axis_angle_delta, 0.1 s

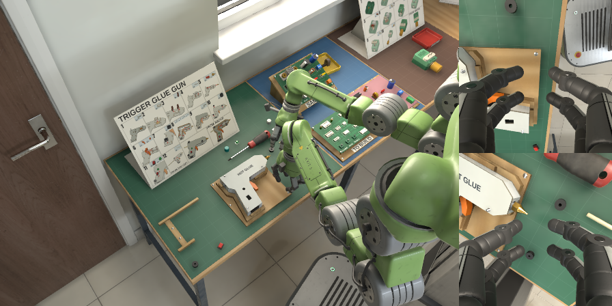R 520 -173 832, -2 33 -94, 20 -92 -33, 30, tips 19 -23 146, 18 23 147, -18 23 146, -18 -23 146. L 406 -44 848, 0 0 -100, -97 25 0, 29, tips 18 23 147, 18 -22 146, -18 -23 146, -18 23 146. Base. Camera 122 643 2009, 36 -46 -81, -80 -61 0

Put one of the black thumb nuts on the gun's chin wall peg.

right position: 1.5 -1.1 -2.8; rotation: -0.93 0.20 -0.30 16.7; gripper: 2.9; thumb: 0.0 0.0 0.0; index: 0.0 0.0 -0.1; middle: 0.0 0.0 0.0; ring: 0.0 0.0 0.0
left position: 0.0 0.0 0.0; gripper: 2.9; thumb: 0.0 0.0 0.0; index: 0.0 -0.1 0.0; middle: 0.0 0.0 0.0; ring: 0.0 0.0 0.0
base: 0.0 0.0 0.0
